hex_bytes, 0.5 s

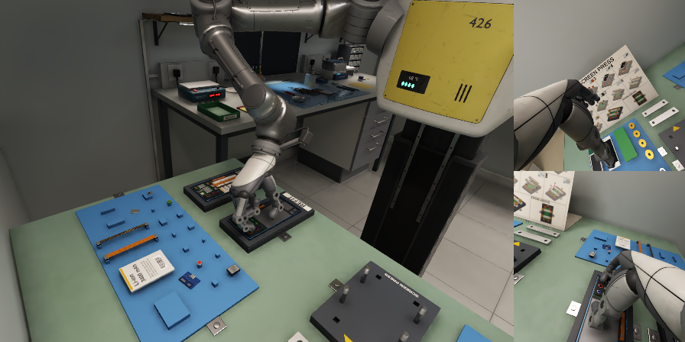R 42 399 468, 30 93 -24, -78 9 -62, 26, tips 15 21 122, 17 79 123, 6 47 80, -11 43 71. L 254 117 106, 0 100 0, 75 0 66, 104, tips 9 10 133, 25 -112 135, 7 -113 135, -11 -113 131. Base. Camera 1229, 4 50 87, 100 -7 0

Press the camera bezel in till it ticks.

7C5824874800800800BD18008008007F381D8068008008008008008007FB800801800800800000800800800800800800800800800800800800800800800
